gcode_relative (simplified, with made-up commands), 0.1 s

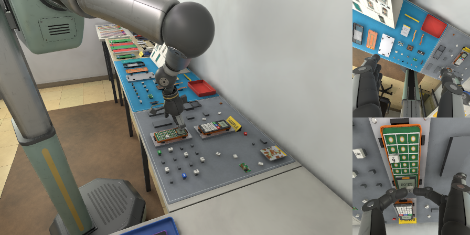R 349 -345 43, 21 -7 -98, 31 95 0, 9, tips 0 -16 129, 23 94 136, 0 11 131, -23 93 137. L 595 52 430, 0 0 -100, 0 -100 0, 126, tips 0 76 145, 23 -74 147, 0 -74 147, -23 -74 147. Base. Camera -113 -866 557, 54 63 -56, 76 -65 0

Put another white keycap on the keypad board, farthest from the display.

T1 G91 G1 X-22.6 Y5.1 Z-1.1 A-0.2 B0.0 C-0.4 S0.0
